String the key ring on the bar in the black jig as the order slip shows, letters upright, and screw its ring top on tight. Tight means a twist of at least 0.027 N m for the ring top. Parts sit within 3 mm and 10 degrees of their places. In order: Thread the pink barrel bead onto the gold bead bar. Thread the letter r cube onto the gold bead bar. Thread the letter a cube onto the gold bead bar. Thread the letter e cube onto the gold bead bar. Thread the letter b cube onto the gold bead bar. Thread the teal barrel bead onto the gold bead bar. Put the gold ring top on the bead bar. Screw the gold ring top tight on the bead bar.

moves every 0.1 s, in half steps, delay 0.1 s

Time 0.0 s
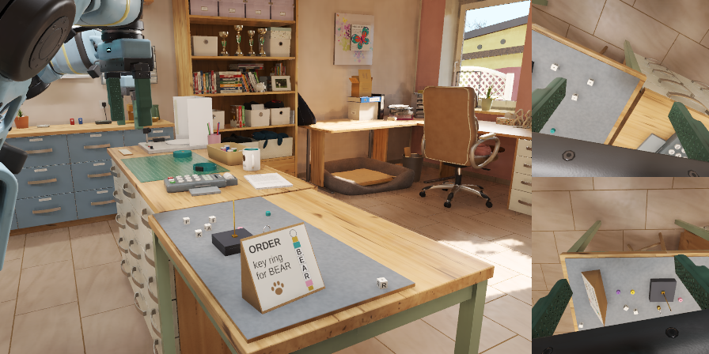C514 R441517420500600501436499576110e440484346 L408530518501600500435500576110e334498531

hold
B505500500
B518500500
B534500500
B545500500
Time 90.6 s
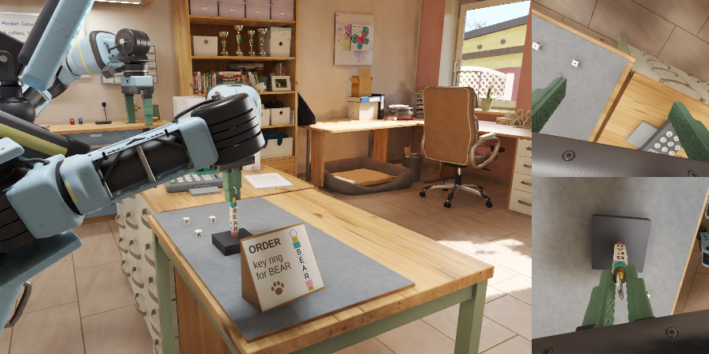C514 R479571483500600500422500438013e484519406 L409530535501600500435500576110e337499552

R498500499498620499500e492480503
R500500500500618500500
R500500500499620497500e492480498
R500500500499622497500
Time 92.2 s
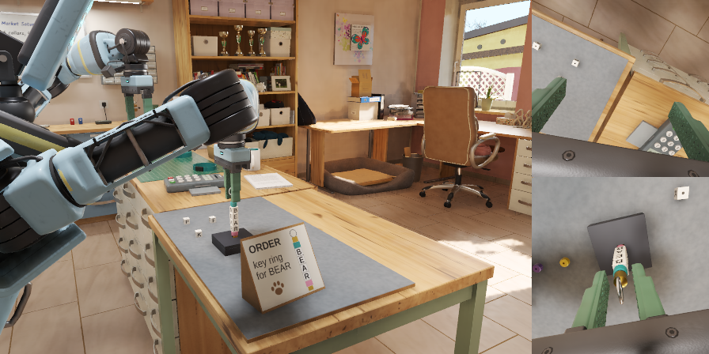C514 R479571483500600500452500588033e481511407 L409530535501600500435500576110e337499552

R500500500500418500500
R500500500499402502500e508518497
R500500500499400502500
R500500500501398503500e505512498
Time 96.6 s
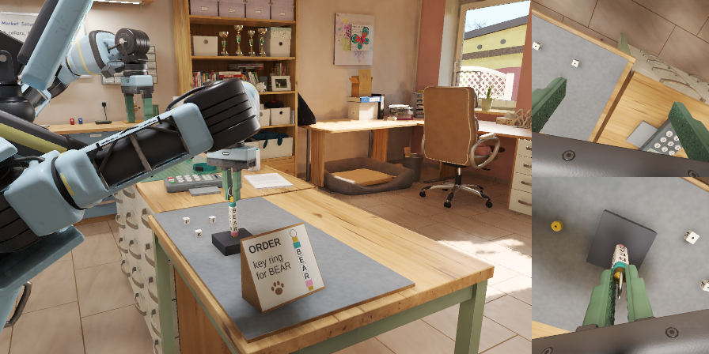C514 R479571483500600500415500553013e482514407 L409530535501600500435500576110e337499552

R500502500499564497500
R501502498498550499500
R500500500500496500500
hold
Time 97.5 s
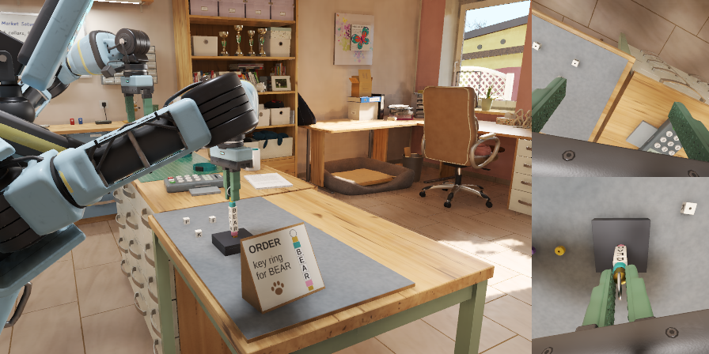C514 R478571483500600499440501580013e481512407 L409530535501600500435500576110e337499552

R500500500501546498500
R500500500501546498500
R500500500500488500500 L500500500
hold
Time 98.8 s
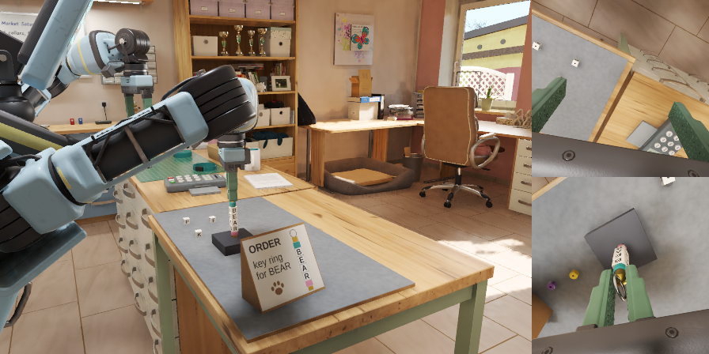C514 R478571483500600500482500598013e480509407 L409530535501600500435500576110e337499552

hold
hold
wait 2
R500500500500500500513
hold
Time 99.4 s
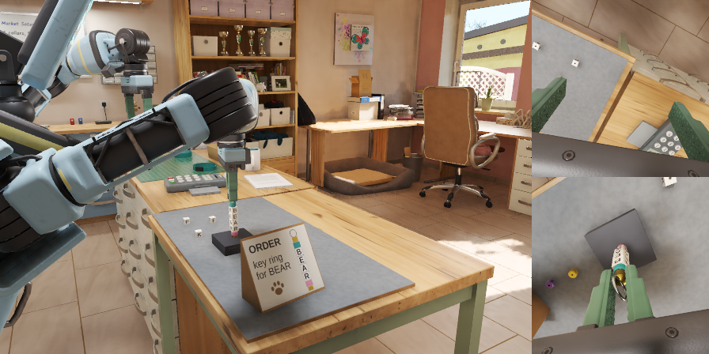C514 R478571483500600499476501597013e481510407 L409530535501600500435500576110e337499552

hold
hold
R500500500500494500513
R500500500500458500500e500500500
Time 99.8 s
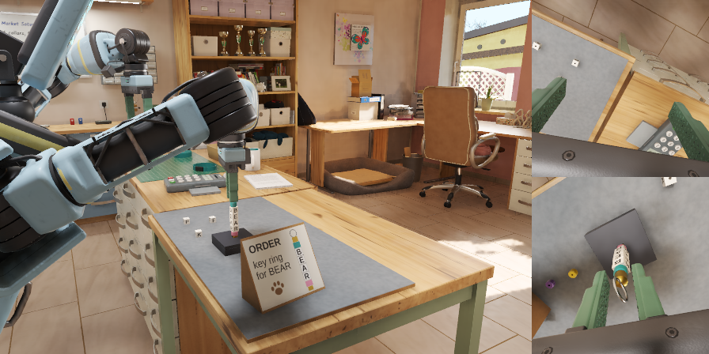C514 R478571483500600499475500597033e481510407 L409530535501600500435500576110e337499552

R500500500499416502500
R500500500499394502500
R500500500501388503500e509520500
R500500500501388503500
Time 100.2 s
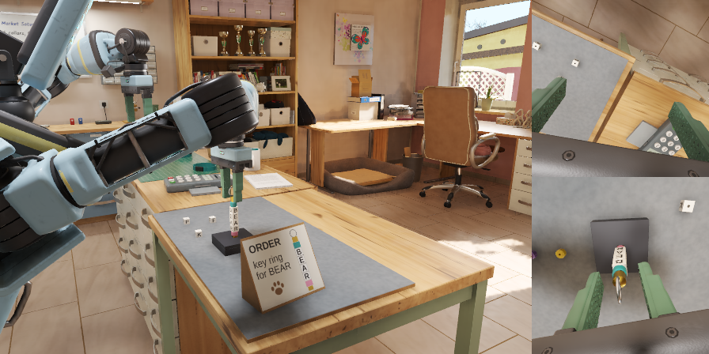C514 R478571483500600499431501572039e482513407 L409530535501600500435500576110e337499552

R500500500500388500500e506516501
R500500500500388500500
R500500500499390502500e505514498
R500500500499390502500
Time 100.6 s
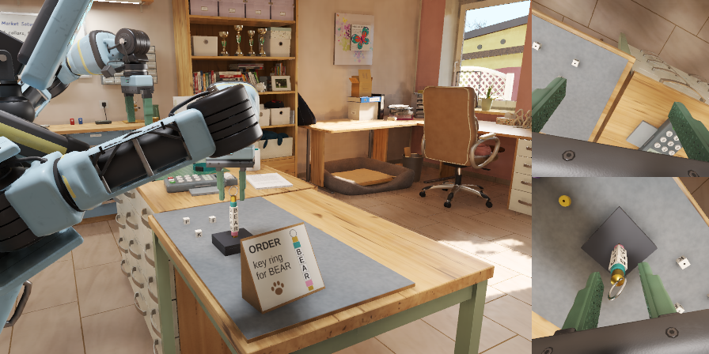C514 R478571483500600500400500497039e483516407 L409530535501600500435500576110e337499552

R502500501500388500500
R500500500502388501500e504512500
R500500500499390502500
R500500500499388502500
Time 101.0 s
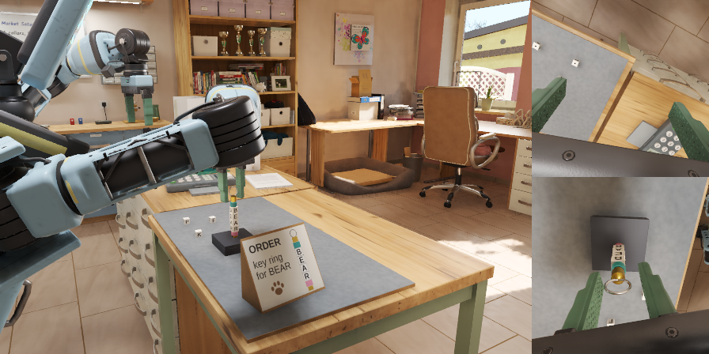C514 R478571483500600500434500425039e484520407 L409530535501600500435500576110e337499552

R499500502499388502500e504516502
R500500500500390500500
R500500500500390500500e503510499
R500500500499388502500
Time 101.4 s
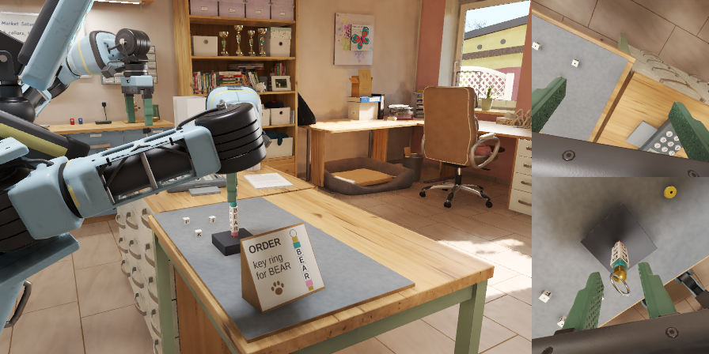C514 R478571483500600499521499402039e485524407 L409530535501600500435500576110e337499552

R500498500499392502500e502508501
R500500500499430502500
hold
hold
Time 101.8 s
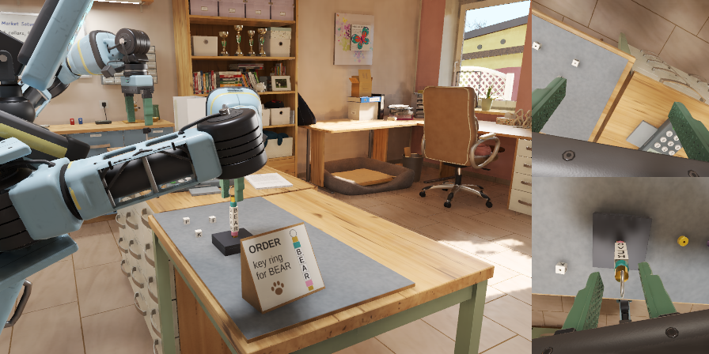C514 R478571483500600499574499432039e486525408 L409530535501600500435500576110e337499552

R500502500502500501468
hold
hold
hold
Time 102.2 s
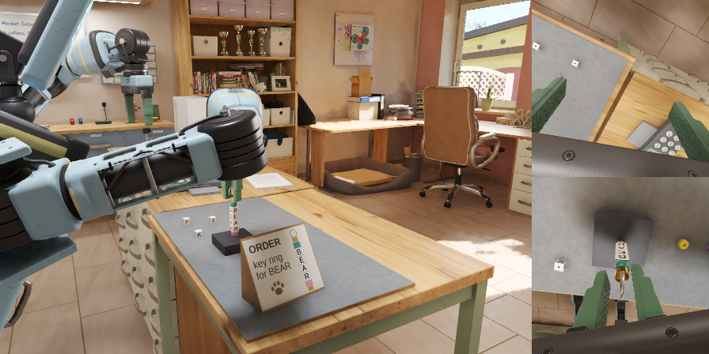C514 R478571483499600500575500434017e486525407 L409530535501600500435500576110e337499552

R500498500498502499500
R500498500498520499500
R500500500501540498500
R500500500501552498500
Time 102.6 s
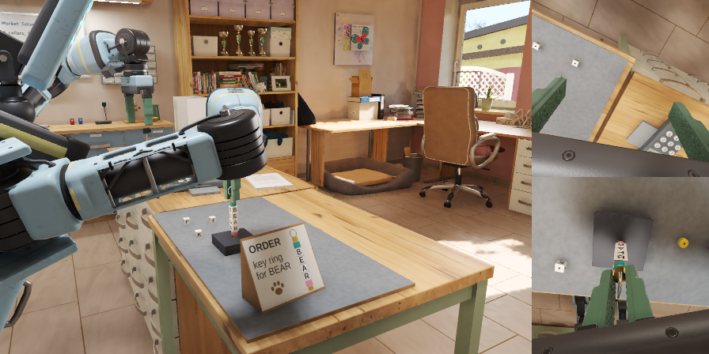C514 R478571483500600499571500430013e486525408 L409530535501600500435500576110e337499552

R500500500500500500500
hold
hold
hold
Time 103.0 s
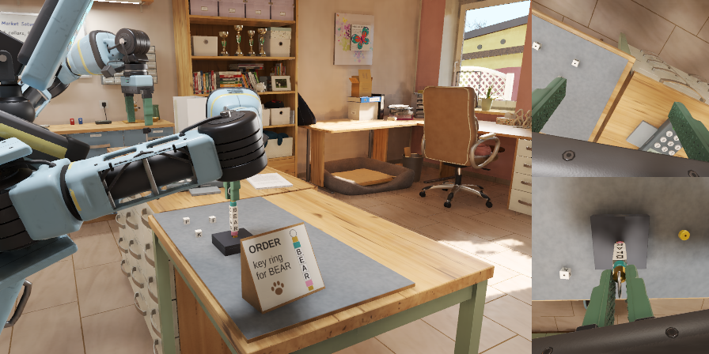C514 R478571483500600500565500424013e486526408 L409530535501600500435500576110e337499552

hold
R500500500500504500500
R500500500500520500500
R500500500500536500500e498492499
R500498500500544500500
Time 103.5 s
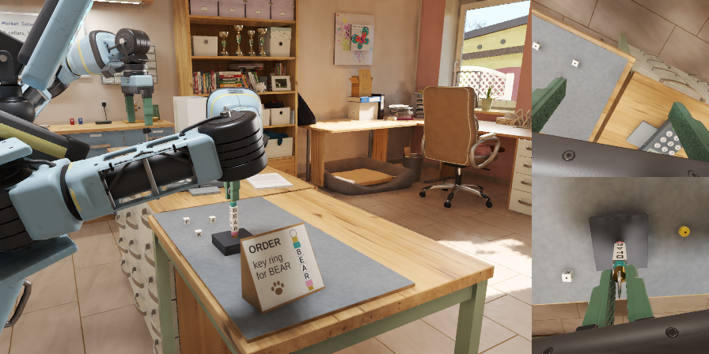C514 R478571483500600499557500418013e486526408 L409530535501600500435500576110e337499552

R500498500501546498500
R500500500500484500500
hold
hold
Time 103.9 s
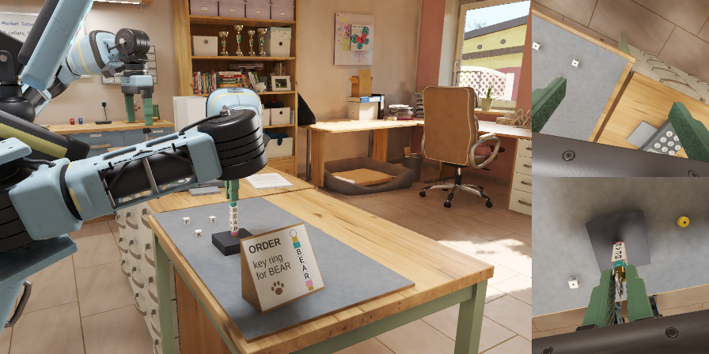C514 R478571483500600499552500414013e486525407 L409530535501600500435500576110e337499552

hold
hold
R500500500500500500513
hold
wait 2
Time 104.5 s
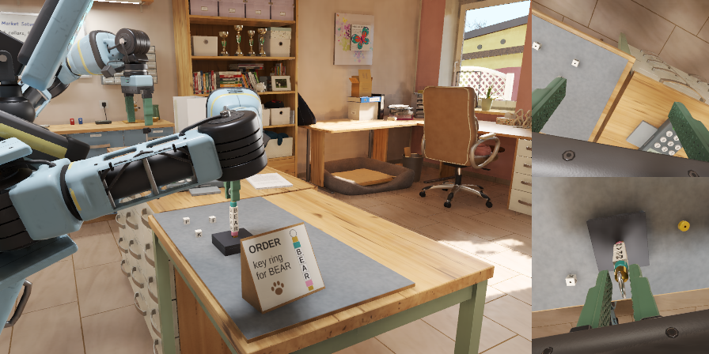C514 R478571483500600499552499415026e486525408 L409530535501600500435500576110e337499552

R500500500500480500513
R500500500499440502500e499498502
R500500500499410502500
R500500500502400501500
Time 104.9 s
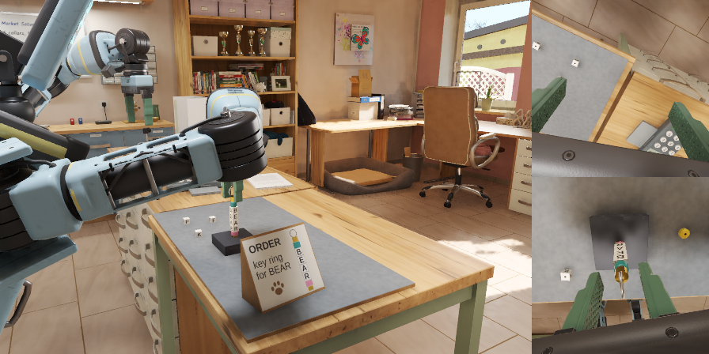C514 R478571483500600499568499427039e486526408 L409530535501600500435500576110e337499552

R500500500500410500500
R500500500500436500500e501504498
R499500502499458502500
R500500500499468502500
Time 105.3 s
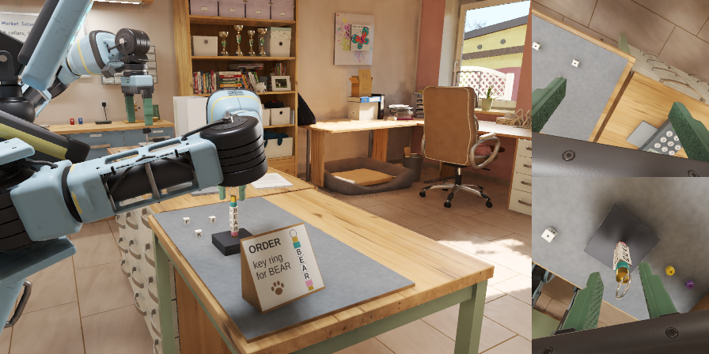C514 R478571483500600500599500485039e486528408 L409530535501600500435500576110e337500552

R500500500500468500500
R500500500500470500500e503516504
R499498502500480500500e506558512 Le500498500
R500500500e505590522
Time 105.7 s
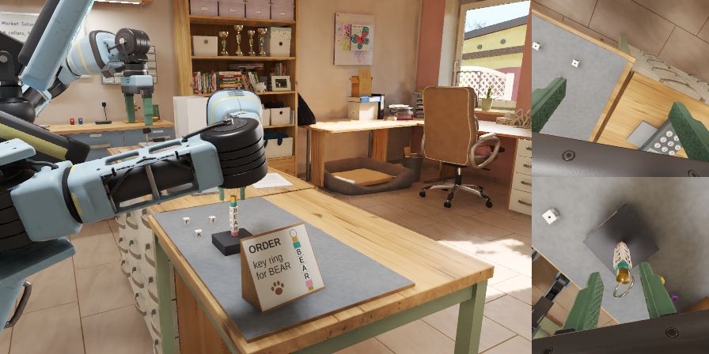C514 R478571483500600499600500505039e486529408 L409530535501600500435500576110e337499552

R503504499500498500500e502568514
Re499526506
hold
hold
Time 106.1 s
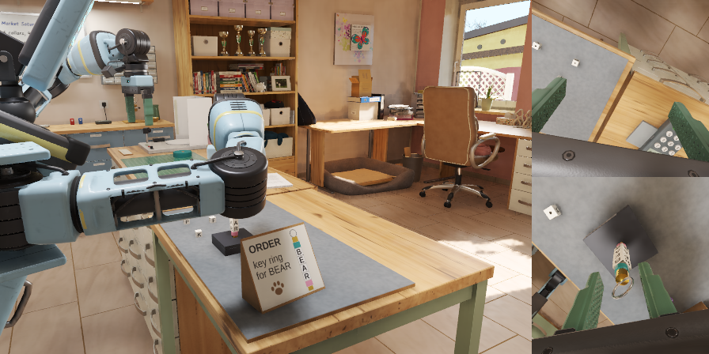C514 R478571483500600500600500510039e487542411 L409530535501600500435500576110e337499552

hold
R500500500
hold
hold
R500500500500508500494
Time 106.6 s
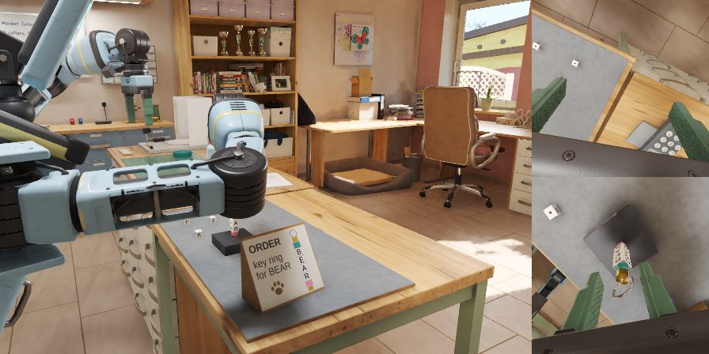C514 R478571483500600499600500509039e487542411 L409530535501600500435500576110e337499552

R500500500500546500500e502466487
R500500500500588500491e501444485
R501498498501608498500e499454488
R498500499501604498500
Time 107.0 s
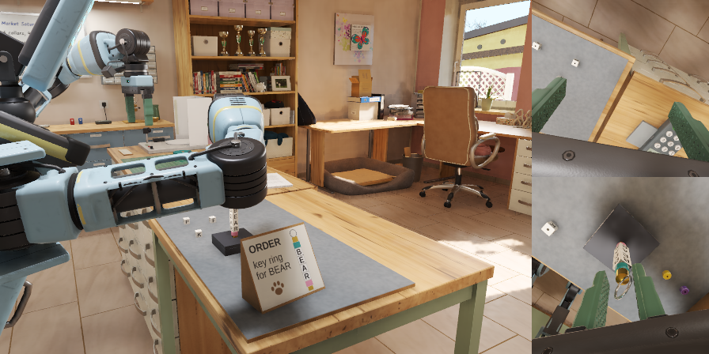C514 R478571483500600499597500476024e487536410 L409530535501600500435500576110e337500552

R500500500501566498500
R500502500500524500500
R500500500
R500500500500500500485
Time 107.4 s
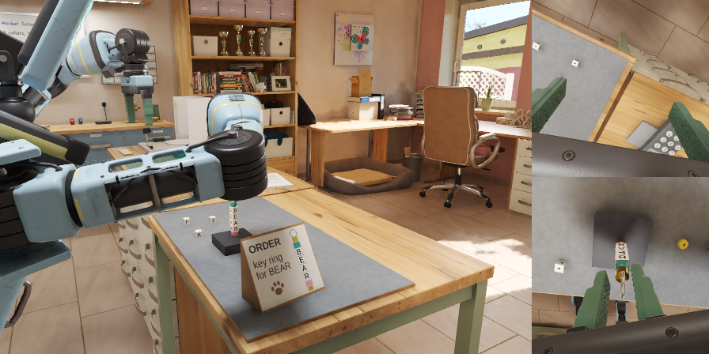C514 R478571483500600499574499433024e487534409 L409530535501600500435500576110e337499552

hold
hold
hold
R500500500500502500500
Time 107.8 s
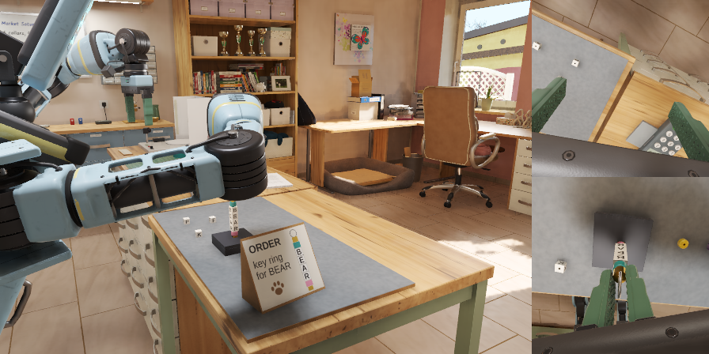C514 R478571483500600499574499433013e487534409 L409530535501600500435500576110e337499552

R500500500500514500496
R500500500500526500504
R500500500500530500500
R500500500500532500500
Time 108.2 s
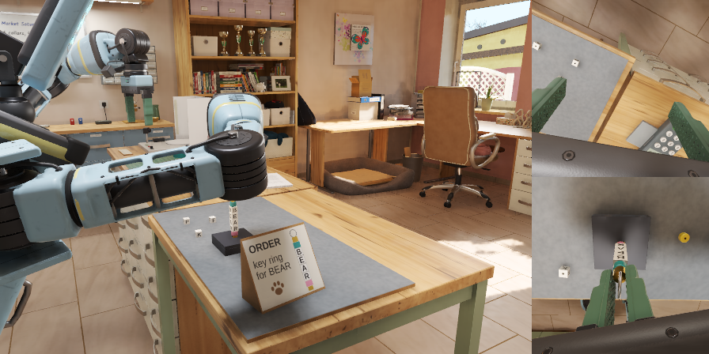C514 R478571483500600499565499424013e487534409 L409530535501600500435500576110e337499552

R500500500500534500500
R500500500500534500500e500492496
R500500500500532500500
R501500498500530500500
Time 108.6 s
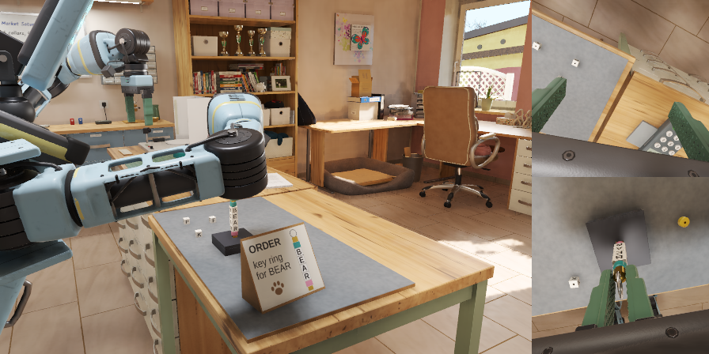C514 R478571483500600499545500411013e487533409 L409530535501600500435500576110e337499552

R501500498500520500500
hold
R500500500
hold
R500500500498500499532
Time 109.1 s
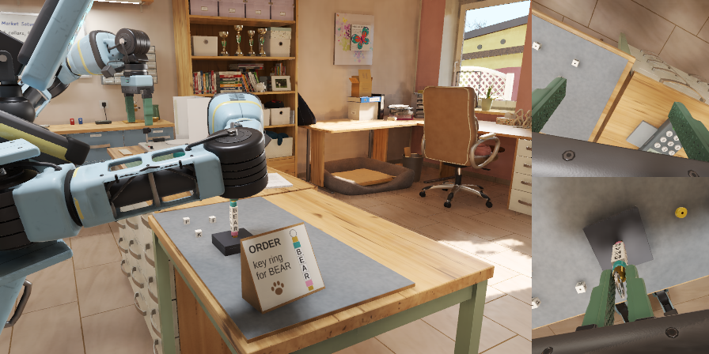C514 R478571483500600500534500406013e487533409 L409530535501600500435500576110e337499552

hold
hold
hold
hold
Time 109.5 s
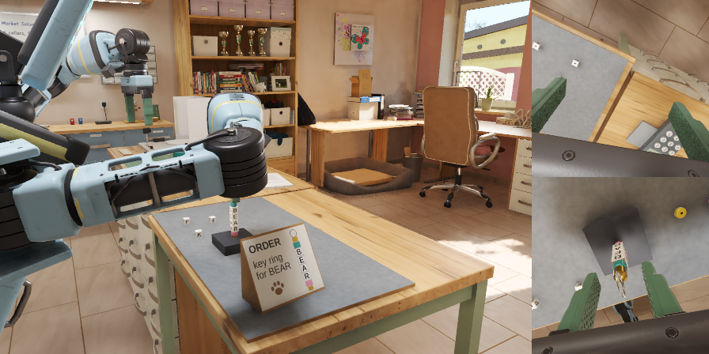C514 R478571483500600499534499406045e487533409 L409530535501600500435500576110e337499552

hold
R500498500
R500488500
R500476500500500500504
R501456498e495470497
R503440495500500500504e491452496
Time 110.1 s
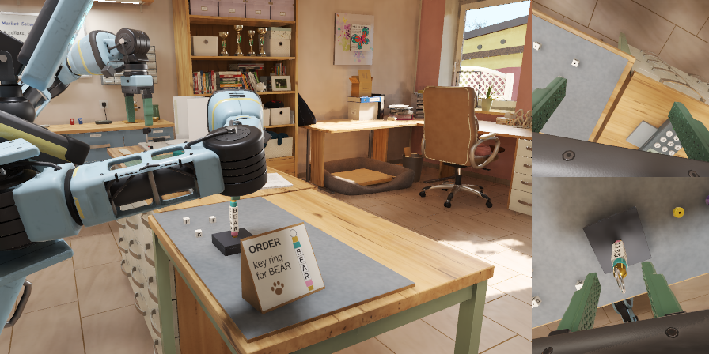C514 R478569483500600499534499406046e487531409 L409530535501600500435500576110e337499552

R509440476e493446477
R517446455e497450450
R524450441e501462443
R523456438e500472445
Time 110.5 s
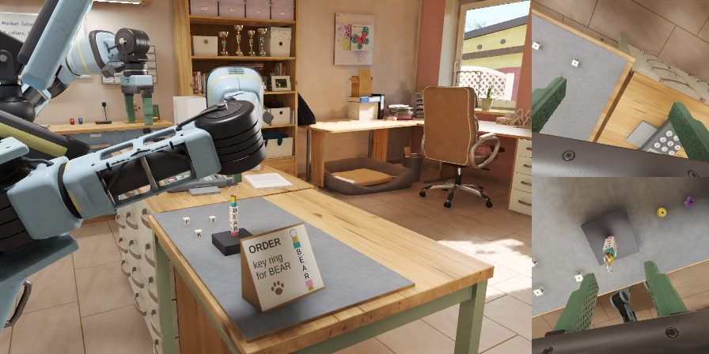C514 R481555476500600499534499406050e485519401 L409530535501600500435500576110e337499552

R517468455e497474456
R511480472e496480471
R503490488
hold
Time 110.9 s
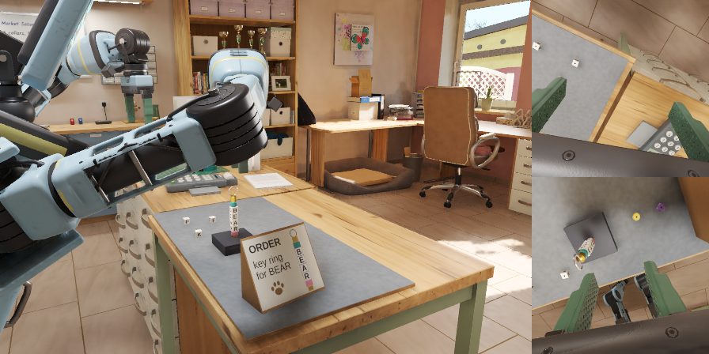C514 R484549468500600499534499406050e485515395 L409530535501600500435500576110e337499552

R500502500
hold
hold
hold
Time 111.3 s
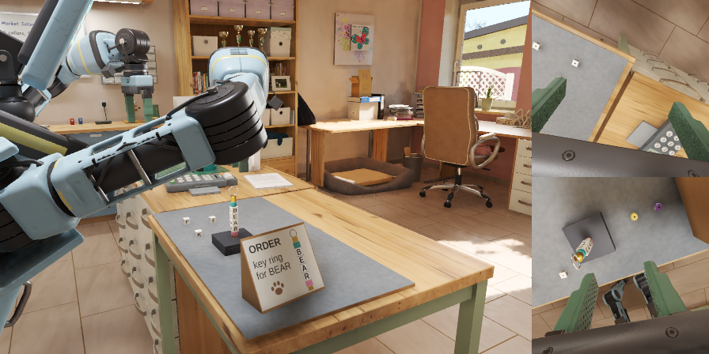C514 R484549467500600499534499406050e485515394 L409530535501600500435500576110e337499552

hold
hold
hold
hold
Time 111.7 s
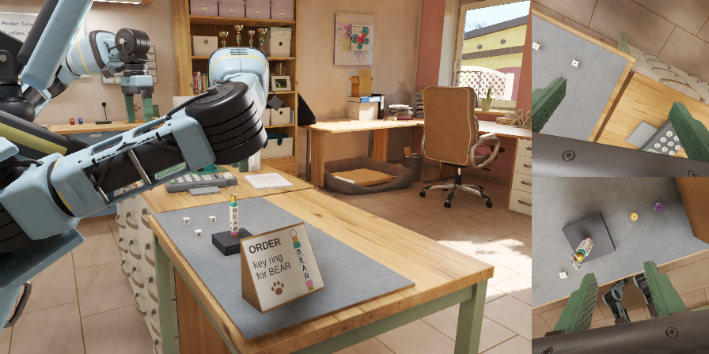C514 R484549468500600499534499406050e485515394 L409530535501600500435500576110e337499552

done
